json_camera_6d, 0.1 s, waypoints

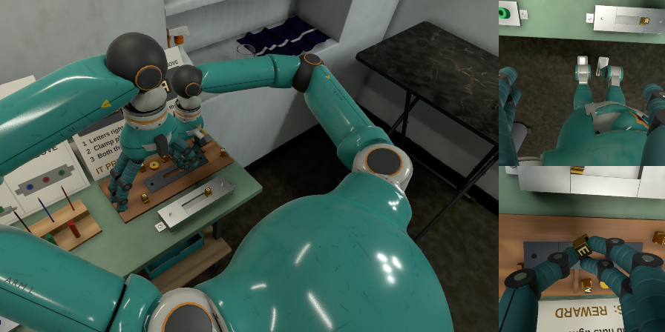R -165 -16 910, -13 72 68, -67 44 -60, 2, tips 0 -10 146, 12 14 147, -12 5 146. L -161 24 601, -10 64 76, 76 -45 47, 126, tips 0 75 145, 12 -74 147, -12 -74 147. Base. Camera 1540, 10 -64 -76
{"right": {"position": [-0.165, -0.016, 0.910], "rotation": [0.729, 0.537, -0.425, -0.671, 0.440, -0.596], "gripper": 0.002, "thumb": [0.000, -0.010, 0.146], "index": [0.012, 0.014, 0.147], "middle": [-0.012, 0.005, 0.146]}, "left": {"position": [-0.161, 0.024, 0.601], "rotation": [-0.643, -0.626, 0.441, 0.759, -0.446, 0.474], "gripper": 0.126, "thumb": [0.000, 0.075, 0.145], "index": [0.012, -0.074, 0.147], "middle": [-0.012, -0.074, 0.147]}, "base": [0.000, 0.000, 0.000]}

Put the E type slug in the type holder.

{"right": {"position": [-0.157, -0.003, 0.900], "rotation": [0.875, 0.384, -0.295, -0.474, 0.557, -0.682], "gripper": 0.000, "thumb": [0.000, -0.007, 0.144], "index": [0.012, 0.008, 0.145], "middle": [-0.012, 0.006, 0.146]}, "left": {"position": [-0.161, 0.024, 0.600], "rotation": [-0.643, -0.626, 0.441, 0.759, -0.446, 0.474], "gripper": 0.126, "thumb": [0.000, 0.075, 0.145], "index": [0.012, -0.074, 0.147], "middle": [-0.012, -0.074, 0.147]}, "base": [0.000, 0.000, 0.000]}
